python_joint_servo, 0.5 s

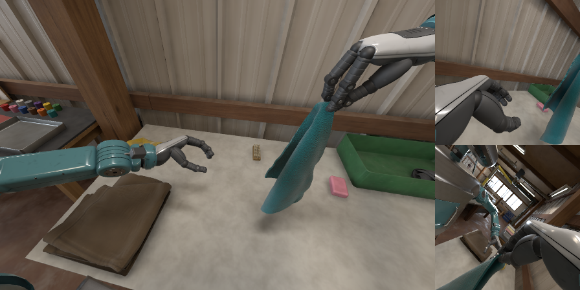R joints 83 23 -31 79 115 -98 -40, 460 -83 437, -11 41 -91, -23 87 42, 0, tips 13 39 125, 22 48 125, 5 44 124. L joints 39 76 -53 130 48 -12 88, 439 157 230, 7 -87 -48, -99 -2 -11, 38, tips 15 -21 125, 21 -74 126, 4 -73 125. Torso joints 318. Base. Head 18 42. Camera 144 26 580, 71 23 -67, 31 -95 0
right.servo_j([1.456, 0.404, -0.542, 1.381, 2.015, -1.710, -0.697])
right.gripper.move(0.000)
right.move_thumb(0.013, 0.039, 0.125)
right.move_index(0.022, 0.048, 0.125)
right.move_middle(0.005, 0.044, 0.124)
left.servo_j([0.684, 1.326, -0.927, 2.261, 0.835, -0.213, 1.534])
left.gripper.move(0.038)
left.move_thumb(0.015, -0.021, 0.125)
left.move_index(0.021, -0.074, 0.126)
left.move_middle(0.004, -0.073, 0.125)
torso.move(0.318)
base.move(0.000, 0.000, 0.000)
head.move(0.314, 0.734)

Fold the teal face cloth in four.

right.move_thumb(0.016, 0.054, 0.120)
right.move_index(0.020, 0.041, 0.122)
right.move_middle(0.005, 0.043, 0.123)
left.servo_j([0.410, 0.849, -0.673, 2.272, 0.398, -0.518, 1.811])
left.move_thumb(0.015, -0.020, 0.125)
head.move(0.312, 0.734)
